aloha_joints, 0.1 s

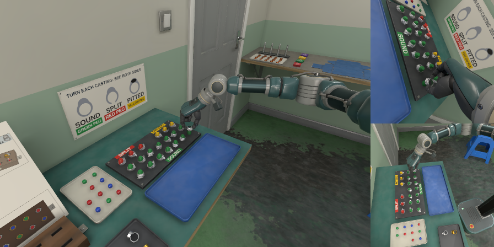R joints 59 65 -63 79 84 -49 -24, 617 -384 52, 7 -13 -99, 86 51 0, 10, tips 15 29 125, 15 64 126, 6 44 72, -10 40 64, -22 40 57. Torso joints 668. Base. Camera 322 292 550, 35 -76 -55, -90 -43 1
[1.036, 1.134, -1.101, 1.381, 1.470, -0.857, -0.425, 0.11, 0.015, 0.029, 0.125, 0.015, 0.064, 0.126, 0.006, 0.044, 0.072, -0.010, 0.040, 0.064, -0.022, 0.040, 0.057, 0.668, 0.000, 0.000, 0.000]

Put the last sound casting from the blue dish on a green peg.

[1.018, 1.129, -1.103, 1.374, 1.469, -0.837, -0.431, 0.00, 0.015, 0.032, 0.124, 0.015, 0.062, 0.125, 0.006, 0.043, 0.072, -0.010, 0.040, 0.064, -0.021, 0.040, 0.057, 0.668, 0.000, 0.000, 0.000]
